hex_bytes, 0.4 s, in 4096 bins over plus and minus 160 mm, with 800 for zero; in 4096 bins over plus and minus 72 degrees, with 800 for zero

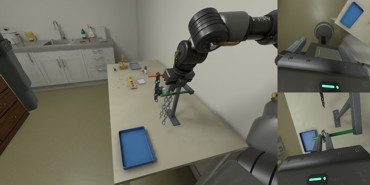R 148 307 460, -10 93 36, 97 1 24, 12. L -198 99 93, 0 100 0, 87 0 50, 110. Base. Head -30 35. Camera 1447, 0 58 82, 100 0 0

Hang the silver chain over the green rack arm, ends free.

7DE8CA854800800800FF3800800800800800800000800800800800800
